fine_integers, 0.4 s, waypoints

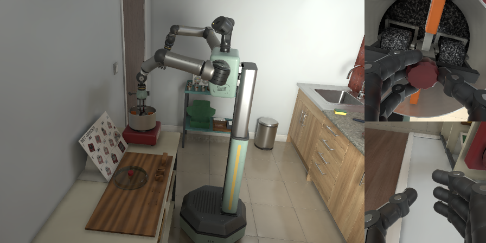R 555 -395 466, 27 9 -96, -28 96 1, 19, tips 0 -19 145, 23 17 147, 0 18 147, -23 17 146. L 606 -1 244, -1 1 -100, 26 -97 -1, 31, tips 0 22 144, 23 -12 144, 0 -27 146, -23 -13 144. Base. Camera 55 1762 1016, 13 -90 -43, -99 -16 5
55464,-39503,46591,-4007,28336,717,1918,0,-1929,14500,2303,1730,14652,0,1759,14651,-2303,1742,14629,60553,-72,24424,-31095,-4046,67,3103,0,2175,14355,2303,-1232,14353,0,-2698,14628,-2303,-1336,14422,0,0,0

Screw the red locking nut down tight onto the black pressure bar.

55411,-39472,46616,-4007,28332,712,1949,0,-1944,14496,2303,1719,14657,0,1789,14660,-2303,1737,14617,60406,-22,24547,-31358,2244,12,1694,0,-521,13054,2303,-767,14174,0,-471,13978,-2303,-689,14190,7,-2,-3
